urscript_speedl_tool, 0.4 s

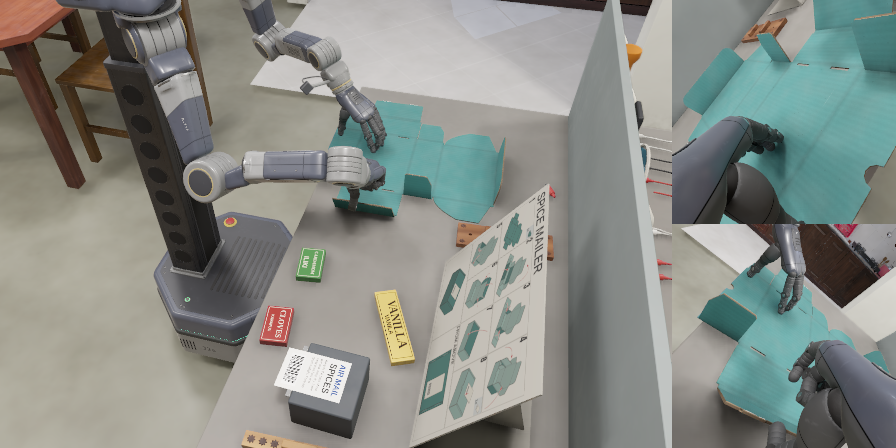R 43 880 949, 5 99 9, 35 -10 93, 29, tips 16 16 107, 16 77 107, 6 44 74, -10 40 66, -21 39 60. L 45 927 1218, 4 100 -2, -75 4 66, 96, tips 14 12 123, 21 -106 124, 4 -103 126, -13 -107 122, -28 -104 102. Base. Camera 942, -1 72 70, 100 1 0

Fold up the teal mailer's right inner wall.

speedl(in_tool([0.007, 0.108, -0.018, -0.63, 0.00, 0.01]), a=5) # right
rq_move(186) # right
set_thumb([-0.001, -0.003, 0.002]) # right
set_index([0.000, 0.000, 0.000]) # right
set_middle([0.000, 0.000, 0.000]) # right
set_ring([0.000, 0.000, 0.000]) # right
set_little([0.000, 0.000, 0.000]) # right
speedl(in_tool([-0.002, 0.001, 0.000, 0.00, 0.00, 0.00]), a=5) # left
rq_move(27) # left
set_thumb([0.002, 0.002, 0.000]) # left
set_index([0.000, 0.000, 0.000]) # left
set_middle([0.000, -0.005, 0.000]) # left
set_ring([0.000, 0.000, 0.000]) # left
set_little([0.000, 0.000, 0.000]) # left
set_base([0.000, 0.001, 0.002])
